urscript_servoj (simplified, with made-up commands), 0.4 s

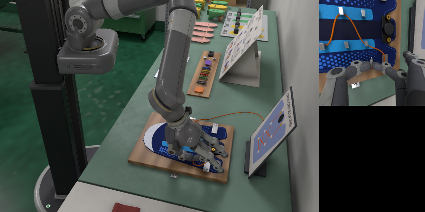R joints 12 63 -56 107 -69 -77 108, 460 -407 829, 36 9 -93, 87 -38 31, 0, tips 0 -14 159, 30 94 177, 0 9 162, -30 93 177. Torso joints 768. Base. Camera 324 -1168 1566, 2 82 -57, 100 -1 2
servoj([0.2181, 1.0958, -0.9847, 1.8606, -1.2007, -1.3366, 1.8921])
rq_move(255)
set_thumb([0.000, -0.014, 0.159])
set_index([0.030, 0.094, 0.177])
set_middle([0.000, 0.009, 0.162])
set_ring([-0.030, 0.093, 0.177])
set_torso([0.768])
set_base([0.000, 0.000, 0.0000])

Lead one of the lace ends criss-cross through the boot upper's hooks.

servoj([0.2192, 1.0962, -0.9831, 1.8616, -1.1979, -1.3359, 1.8885])
rq_move(220)
set_thumb([0.000, -0.026, 0.158])
set_index([0.030, 0.112, 0.167])
set_middle([0.000, 0.020, 0.161])
set_ring([-0.030, 0.110, 0.168])
set_base([0.000, 0.000, 0.0001])
